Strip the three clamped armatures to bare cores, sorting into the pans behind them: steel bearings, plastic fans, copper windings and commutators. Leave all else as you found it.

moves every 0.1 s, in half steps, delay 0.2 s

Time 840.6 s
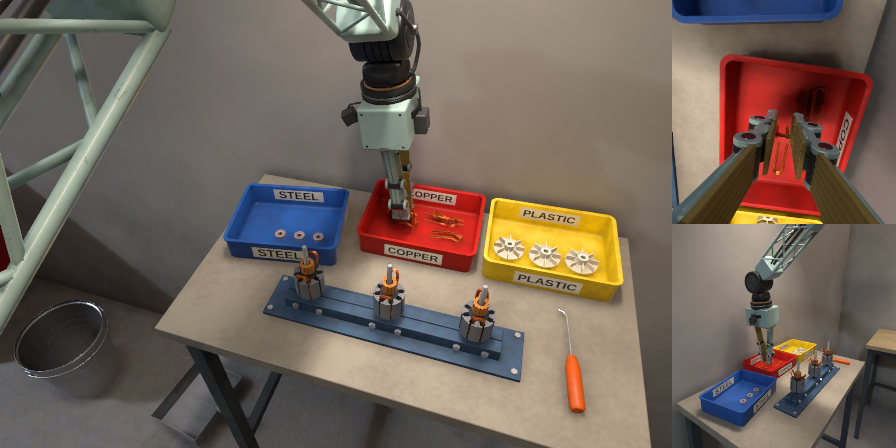C544 R524658427512599495532501595018e474506343

hold
hold
R500502500500500500515
hold
R500500500
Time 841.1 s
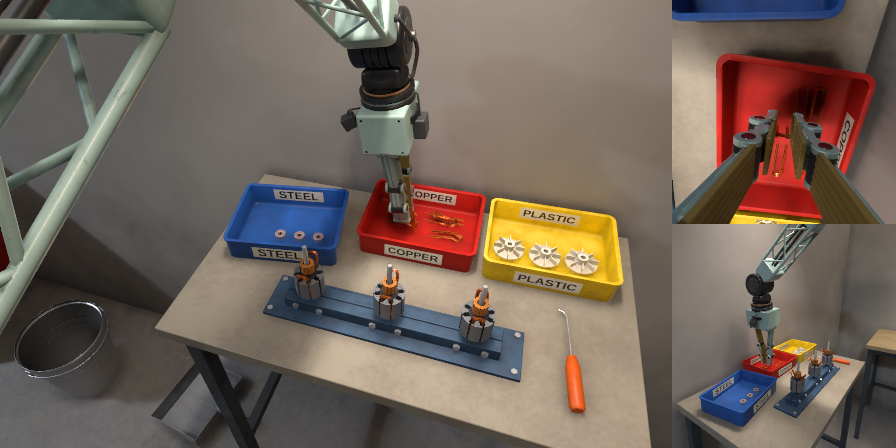C544 R525659427513599496532500595018e474506343

hold
R500496500
R500478500
R501458497500502500500
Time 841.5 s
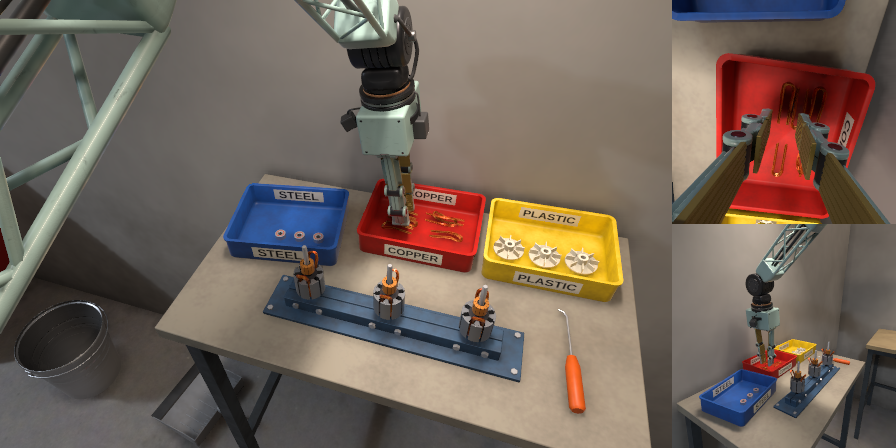C544 R525659427513599496532500595033e474506343

R505444488501516502500
R509446476499530503500
R516452464499536504500
R519456454501538504500
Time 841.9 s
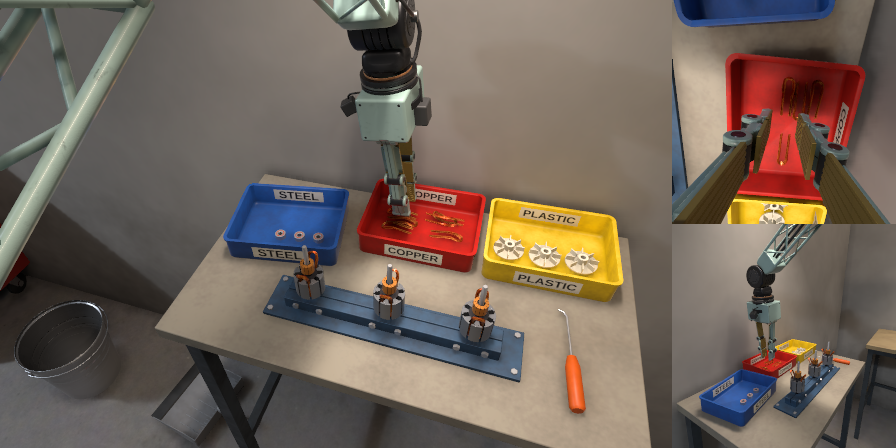C544 R525651426513599496536499593033e474501340

R522462449501538504500
R523466447501538504500
R524470444499538504500
R524472444499538504500
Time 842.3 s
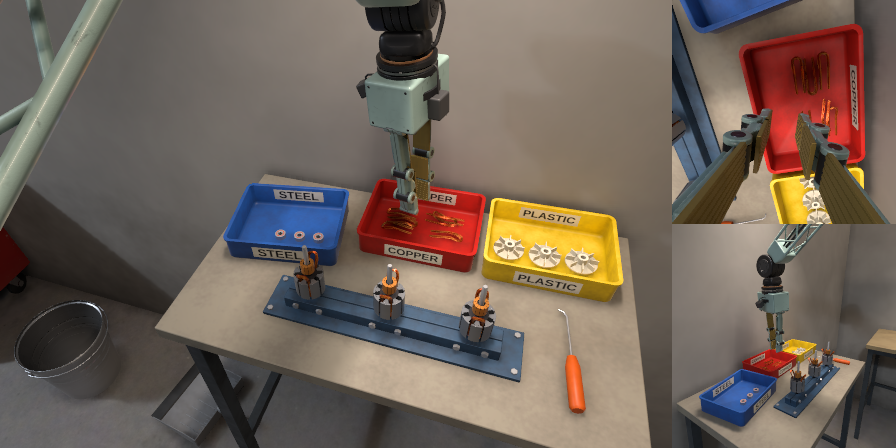C544 R529641415509599494562499578033e477492334

R524476444501538504500
R524478442501538502500
R525480440501538502500
R526482442501538502500
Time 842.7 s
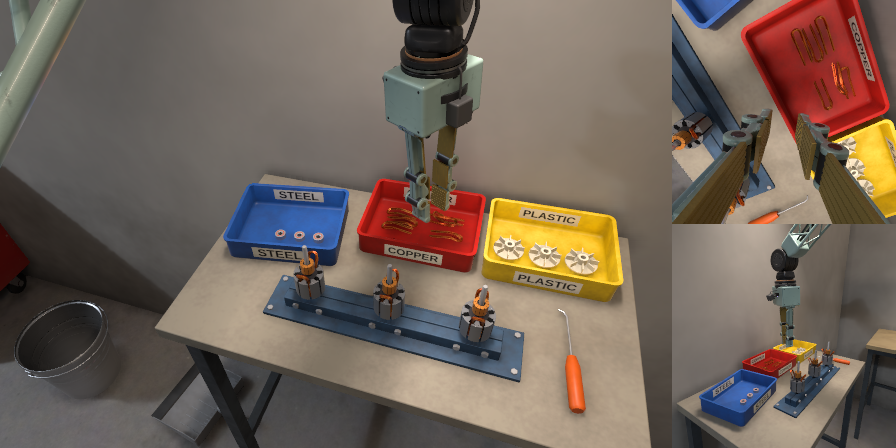C544 R534636404505600495581499558033e481485325

R525486440501538504500
R525488440501538504500
R527492439501538502500
R527498439501538502500
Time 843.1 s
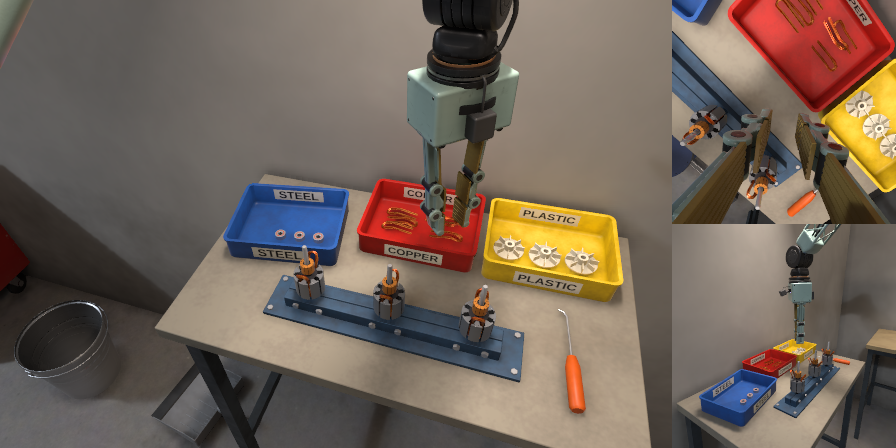C544 R539632391502600496594499533033e485478317

R525504440501538502500
R525510440502538499500
R524522442502538499500
R522532449502538499500
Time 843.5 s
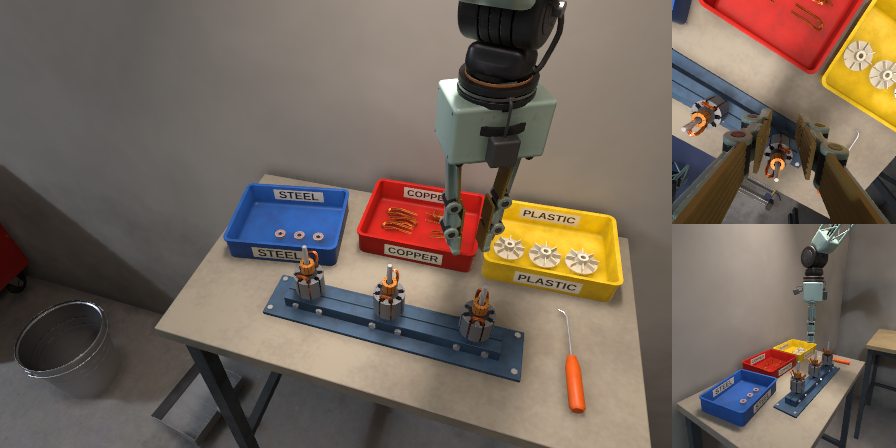C544 R545632378500600497600500505033e489473309

R519546460500538500500
R511554474500536500500
R506552486502526499500
R502542493502516499500
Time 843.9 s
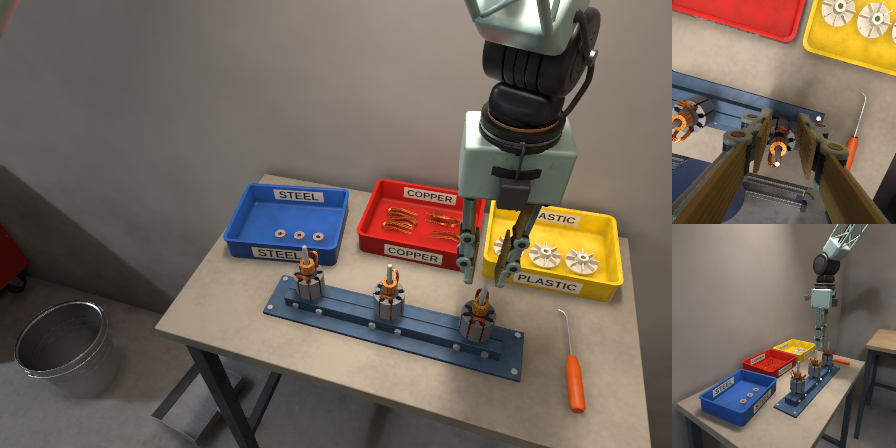C544 R549640368500600499597500477033e494472304

R501522497
R500508500499502498500
hold
hold
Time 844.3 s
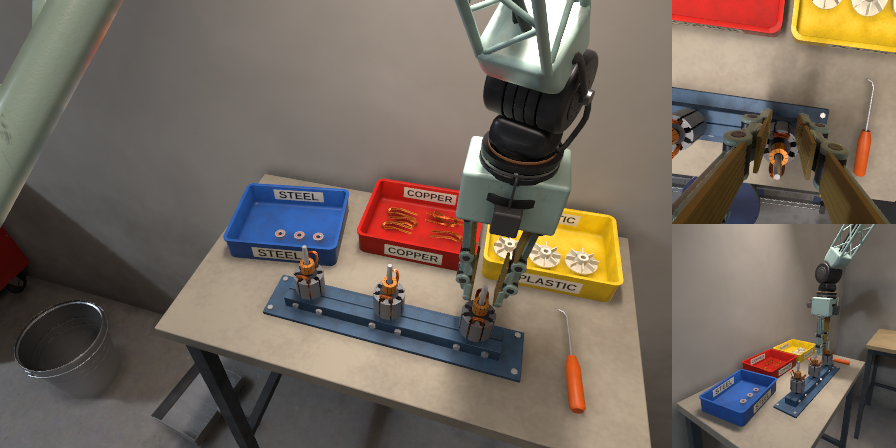C544 R550647367499600500594501467033e498476306

R500502500500500500467
hold
hold
hold
R500500500
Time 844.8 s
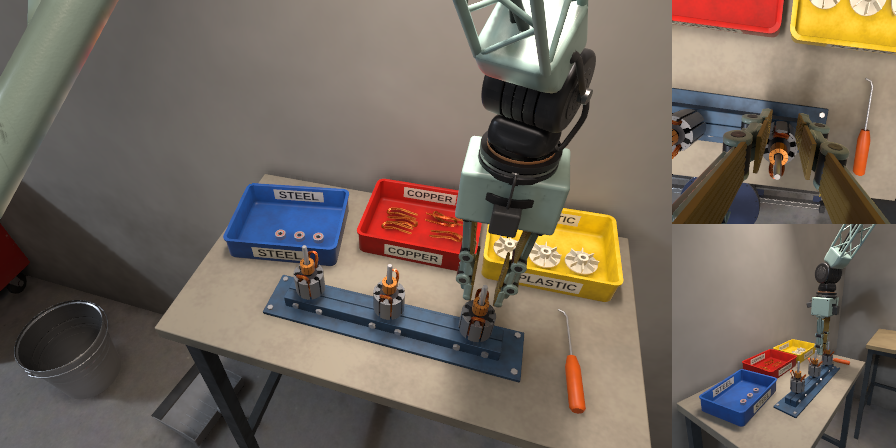C544 R550647367500600500594500467033e497476306

hold
R502498499
R502486499
R502470499
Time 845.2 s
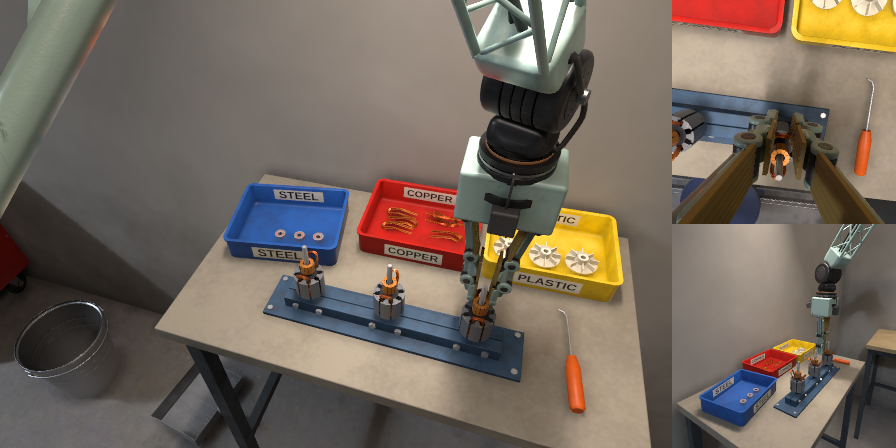C544 R549647367500600500594500467017e497476306

R502440499
R500422500
R501414502
R501422508500500500500
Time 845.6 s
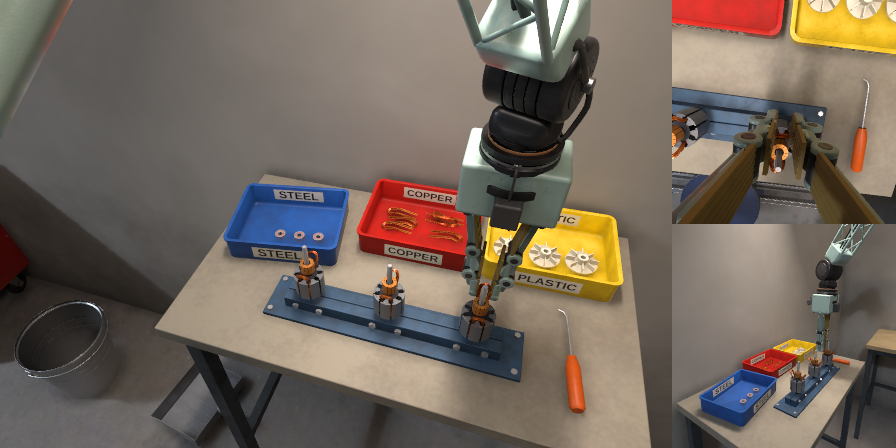C544 R550642367500600501594500467017e496473304

R498450534502500499500
R497480564506498498500
R497506589508498498500
R497520602511500496500
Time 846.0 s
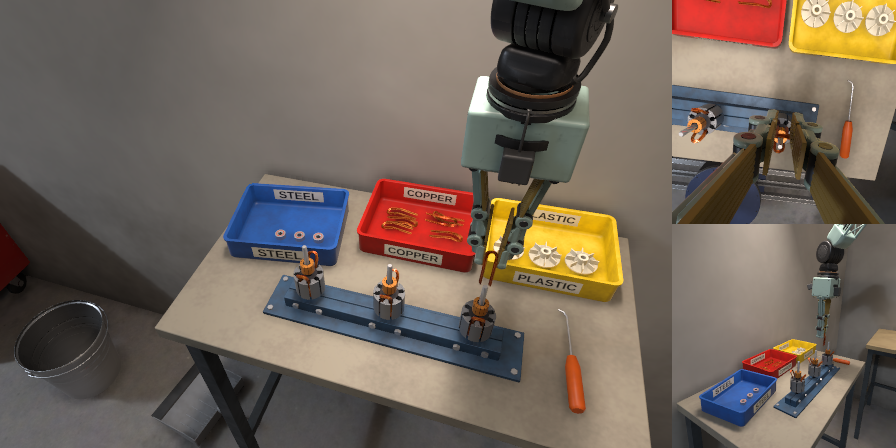C544 R550626370501600502594500467017e491466299

R497528608513500496500
R496536606515498495500
R495538604515498495500
R497542604515500495500
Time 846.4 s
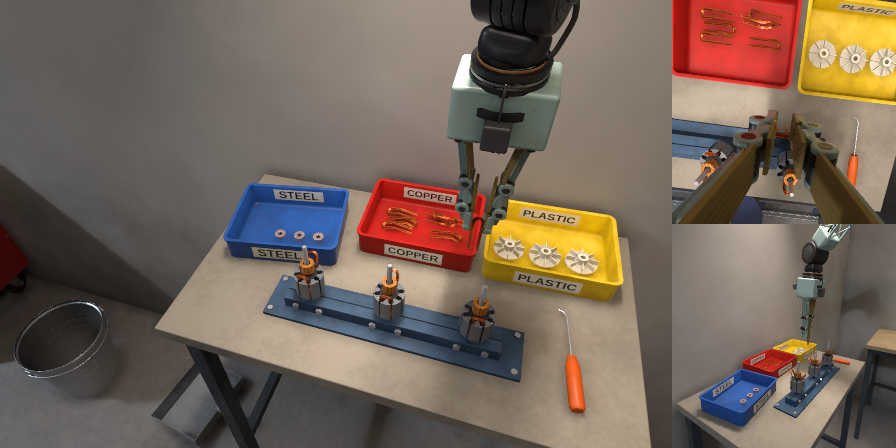C544 R549629389502600506594500467017e490473309

R497546602515500495500
R498550599517500495500
R496554600517500495500
R495558596517498495500
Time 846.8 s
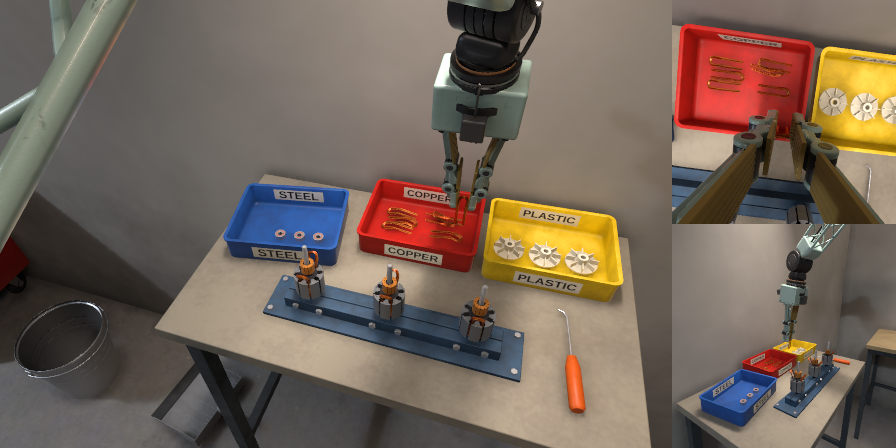C544 R548637411505599513595500468017e490485320

R497562583515498495500
R499562570515500495500
R497554543511500496500
R498544520
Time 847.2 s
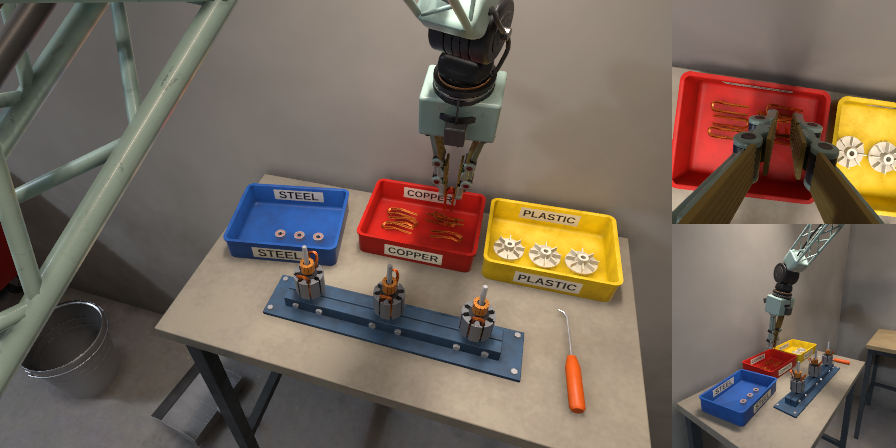C544 R547648430507597521595500468017e490498330

R501522502
R502510499
hold
hold
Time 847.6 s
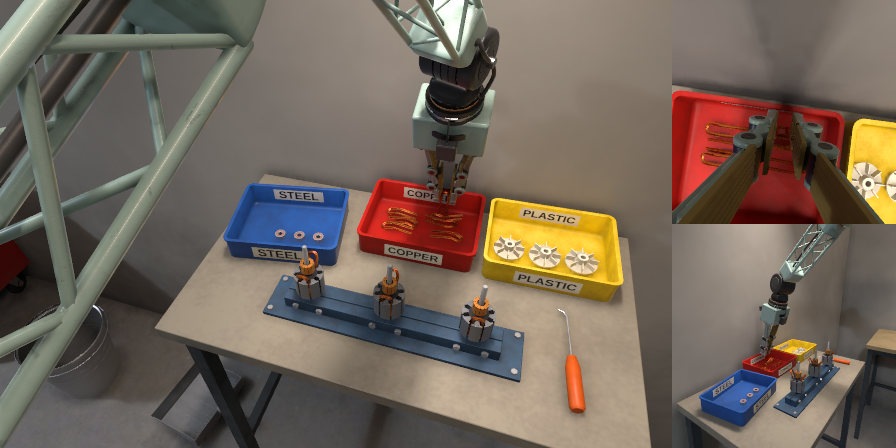C544 R547656436509596526595500469017e491504333

hold
hold
hold
hold
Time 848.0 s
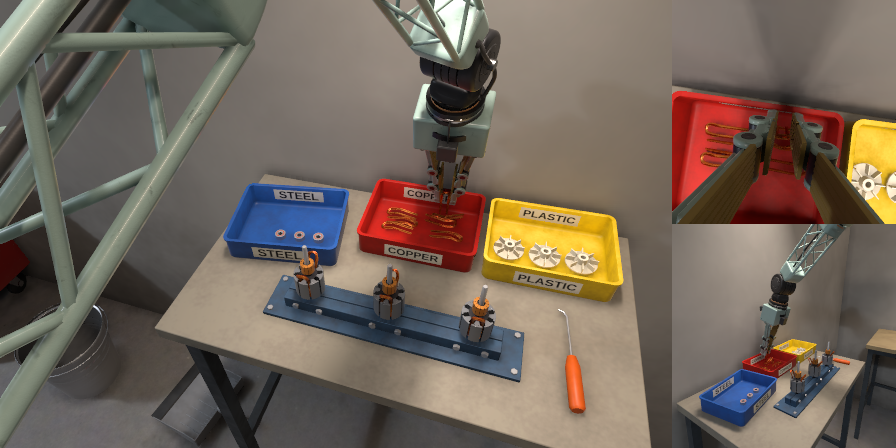C544 R547656436509596526595500468017e491504333

hold
R499504498500500500516
hold
hold
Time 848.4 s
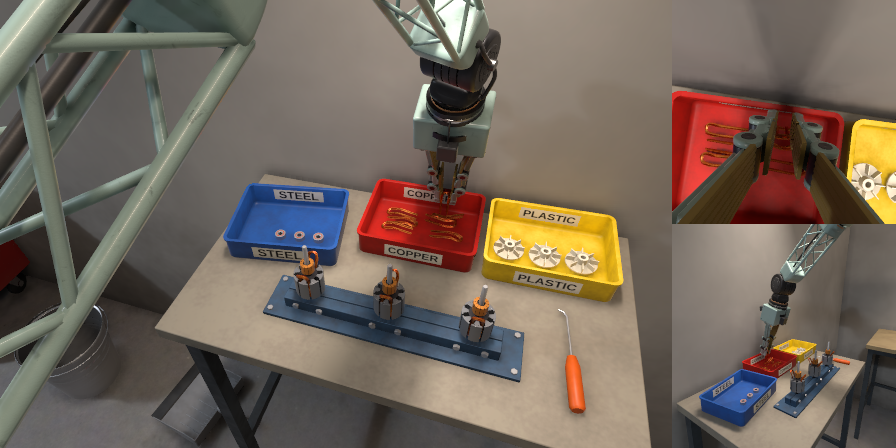C544 R547656436509596526595500468017e491504333

hold
R500502500
hold
R500496500
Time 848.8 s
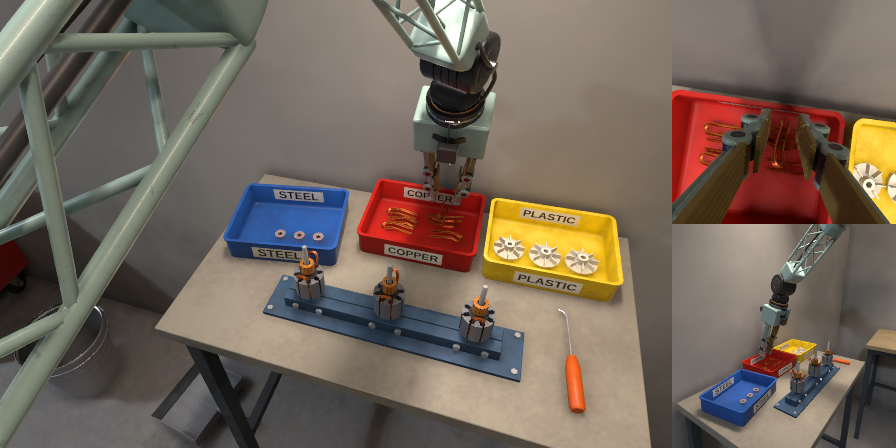C544 R547657436509596527595500469034e491504333

R500474500
R500452494498500501500
R499434471496500501500
R498428446492500502500
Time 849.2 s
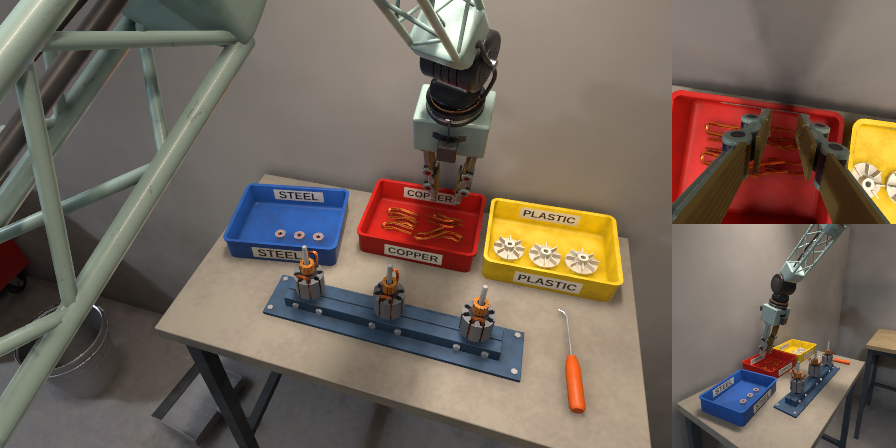C544 R547655436509596527595500469034e490503333

R496426422490500503500
R496434407490500503500
R495442399489500504500
R496446394489502506500
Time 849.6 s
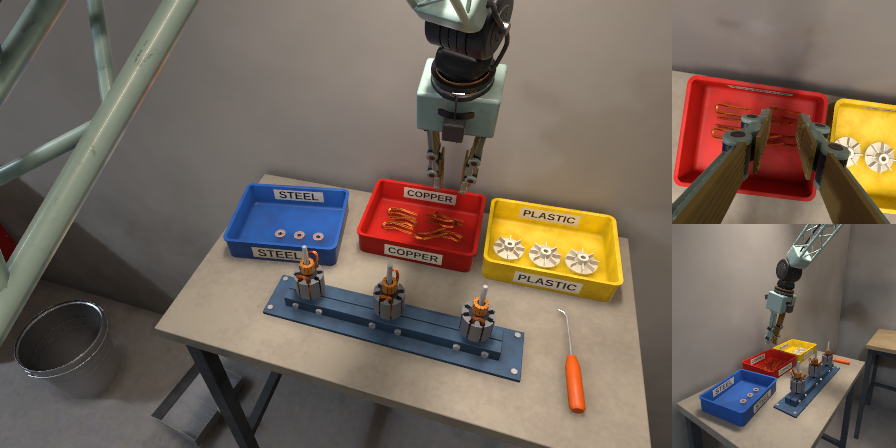C544 R547641426508597523595500468034e488490325

R496454394487502506500
R497460390487500506500
R495464386485500505500
R495470384485500505500
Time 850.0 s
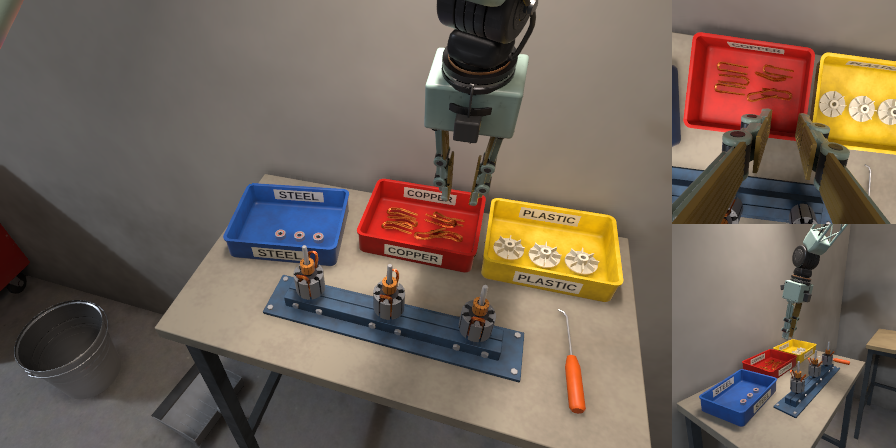C544 R546630404506598519595500467034e487474312

R495478384487500504500
R495486384487500506500
R495500384487500506500
R496518388485500505500
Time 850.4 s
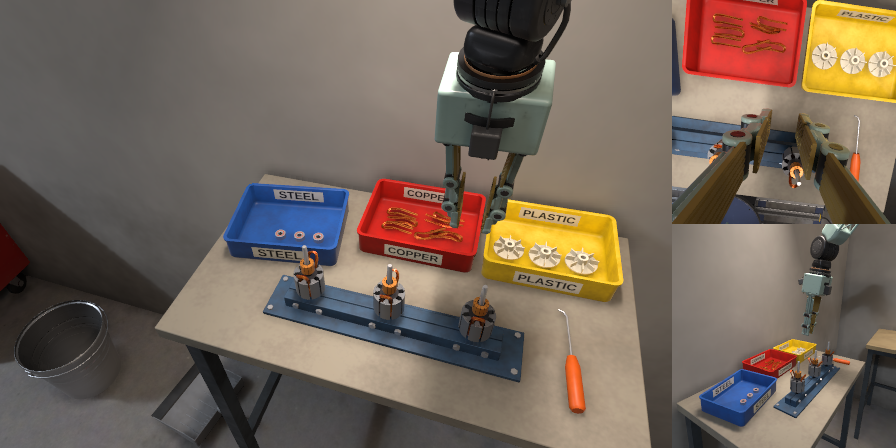C544 R545623380505599512595500468034e486462299

R495546399485500505500
R497570417487502504500
R498590448489500504500
R498594475490500503500
